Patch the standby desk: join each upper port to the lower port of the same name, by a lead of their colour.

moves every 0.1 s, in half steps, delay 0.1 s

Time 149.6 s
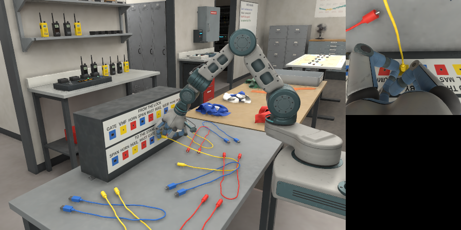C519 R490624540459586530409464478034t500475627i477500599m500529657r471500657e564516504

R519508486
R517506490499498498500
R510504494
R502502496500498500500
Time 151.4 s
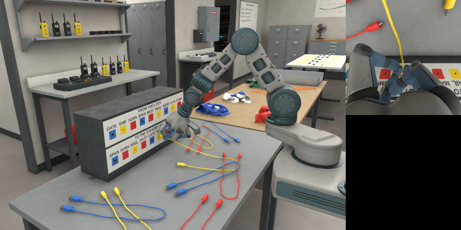C519 R493626537458586529410464476018t500475627i477500599m500513655r486500655e566515503

R494500501
R491498505
R488498507
R485498509
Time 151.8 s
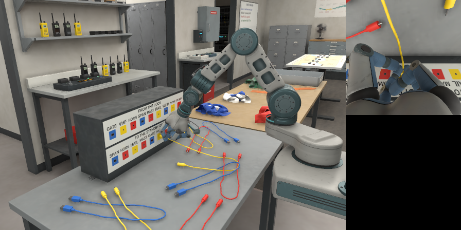C519 R493626537459587528409465476018t500475627i477500599m500512654r486500654e565516504

R483498510
R481498511
R481498511
R480496513
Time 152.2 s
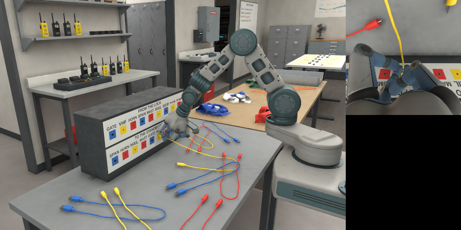C519 R492626538459587528409465476018t500475627i477500599m500512654r486500654e564516504

hold
R478496511
hold
hold
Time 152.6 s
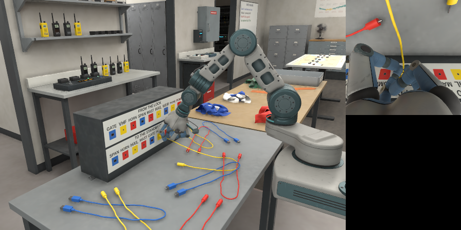C519 R492626538460587528409466476018t500475627i477500599m500512654r487500653e564517504

R484496508
R489496505
R492496502
R494496499
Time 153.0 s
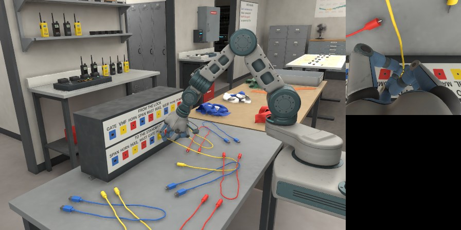C519 R492626538459587528409465476018t500475627i477500599m500512654r487500653e564516504

R498496497
R501496495
R502498496
hold
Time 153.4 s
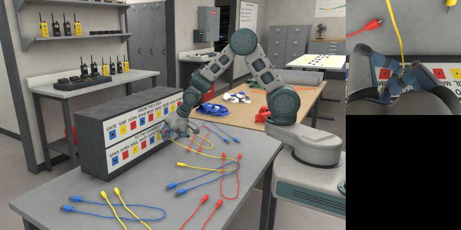C519 R492626538459586529410464476019t500475627i477500599m500513655r486500654e565516504

hold
Rm500510499r490500499
hold
Rm500510499r490500499
Rm500510498r490500498
R500500500m500510501r490500501
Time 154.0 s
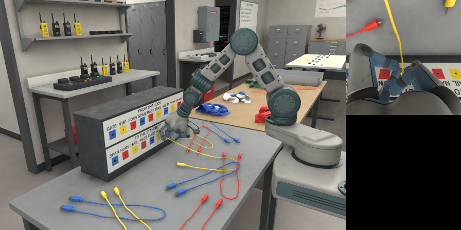C519 R492626537458586529410464476027t500475627i477500599m500521654r478500653e565516504

Rm500506502r494500503
Rm500503504r499500504
Rm500500503r501500504
hold
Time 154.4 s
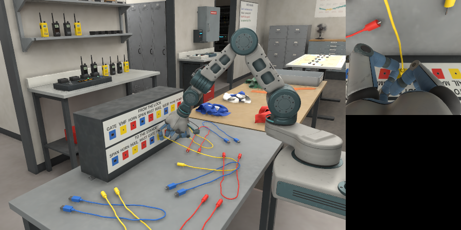C519 R492626537458586529410464476035t500475627i477500599m500529655r470500655e565516504

hold
R508490498500496500500
R517480494500490500500
R531472497499472498500
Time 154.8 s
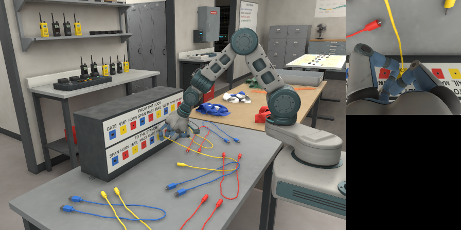C519 R493625537458586528410464475034t500475627i477500599m500529657r471500657e566515504

R540474504499456498500
R540482511499446498500
R535490511498442497500
R528494516498442497500
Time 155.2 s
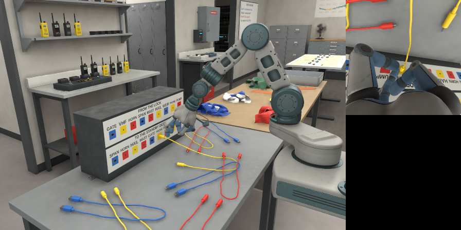C519 R500620537453587515420465451034t500475627i477500599m500529657r471500657e578512508

R527498517498442497500
R525502518499442498500
R523502519499440498500
R523504519499442498500
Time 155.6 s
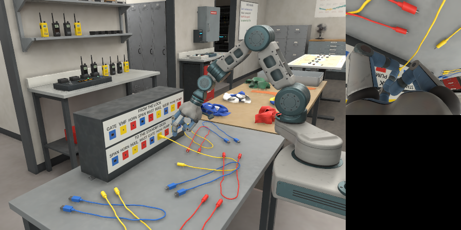C519 R506619540453588494447467422034t500475627i477500599m500529657r471500657e584515518

R520504518501442497500
R517506516501442497500
R517506516501442497500
R517508516501442497500
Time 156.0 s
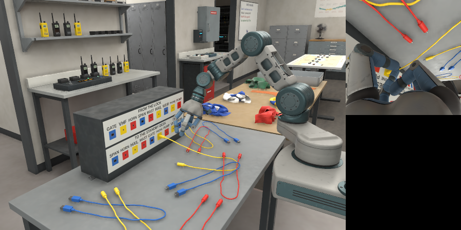C519 R511620543462589476485468406034t500475627i477500599m500529657r471500657e583521528

R516510514502442499500
R515512512502444499500
R513514511502444499500
R511520510502450499500
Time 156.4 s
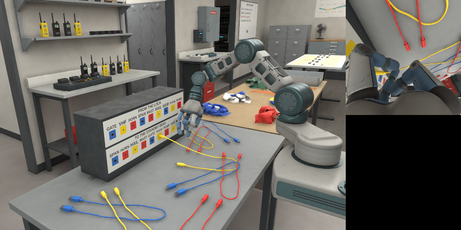C519 R515622546476590463526469408034t500475627i477500599m500529657r471500657e579529536

R510524508502458499500
R506522506502472499500
R504518502502486499500
R502512499
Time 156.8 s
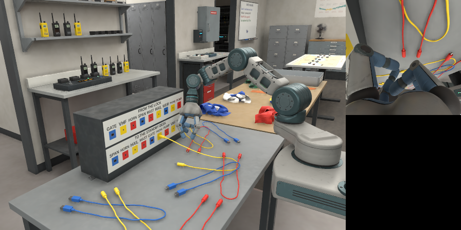C519 R517627547489590459553470421034t500475627i477500599m500529657r471500657e574537540

hold
R500500500500500500500
hold
hold
hold
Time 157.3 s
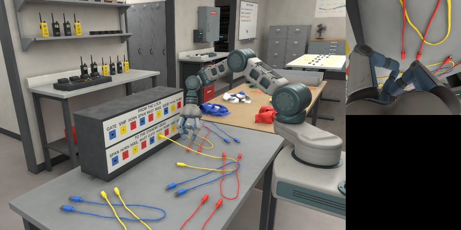C519 R517628547490591459554470422034t500475627i477500599m500529657r471500657e573538540

hold
R499508498
R499518498
R498532501
R498540501e500528507
R500540500e500528507
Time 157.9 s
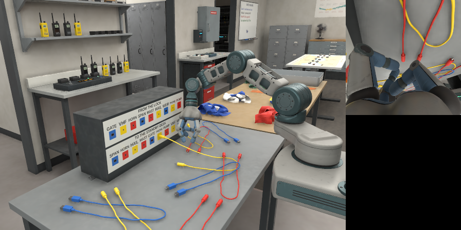C519 R517632547490591459554470422034t500475627i477500599m500529657r471500657e572539541

R500532500e498518504
R498524501e498510501
R500520500
R500512500
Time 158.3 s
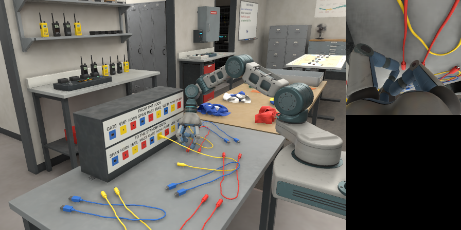C519 R517639547490591459554470422034t500475627i477500599m500529657r471500657e572544542

R500506500
hold
hold
hold
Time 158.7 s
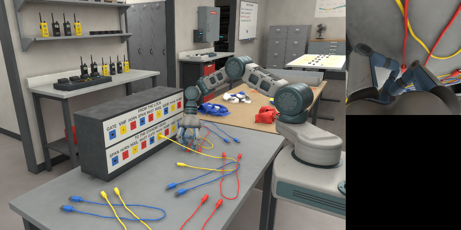C519 R517641547490591459554470422034t500475627i477500599m500529657r471500657e571545542

Rm500490501r510500501
Rm500483496r516500496
Rm500483495r517500495
Rm500480490r519500492
Rm500479488r520500489
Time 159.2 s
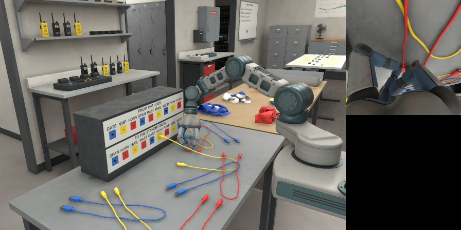C519 R517641547490591459554470422025t500475627i477500599m500519657r481500656e572545542

Rm500479488r521500488
Rr520500488
hold
hold
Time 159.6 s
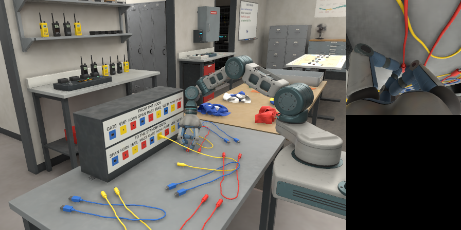C519 R517641547490591459554470422024t500475627i477500599m500518656r483500656e572545542

R500486500r519500489
R500466500
R502434499
R503408501500498500500
